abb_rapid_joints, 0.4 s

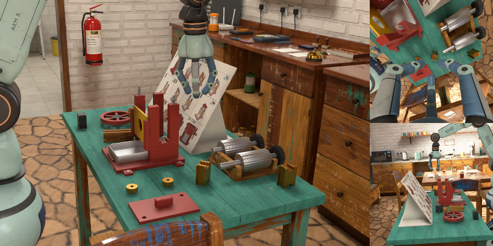R joints 4 7 96 1 63 52, 454 -34 244, 6 0 -100, 56 -83 3, 33, tips 0 -25 146, 21 12 147, -21 12 146. Torso joints 206. Base. Camera -5 -1017 540, 38 86 -34, 92 -39 2
MoveAbsJ [4.1,6.7,96.3,0.7,63.5,51.8], vmax, fine, tool0;
g_MoveTo 32.7;
Set_thumb [0.0,-24.6,146.4];
Set_index [20.9,12.2,147.2];
Set_middle [-20.9,12.4,146.1];
Set_torso [206.0];
Set_base [0.0,0.0,0.0];

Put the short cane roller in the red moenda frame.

MoveAbsJ [3.9,6.6,96.5,0.6,63.4,52.2], vmax, fine, tool0;
g_MoveTo 32.5;
Set_thumb [0.0,-25.2,146.5];
Set_index [20.2,12.2,147.0];
Set_middle [-21.2,12.5,146.2];
Set_base [16.7,-23.4,0.1];
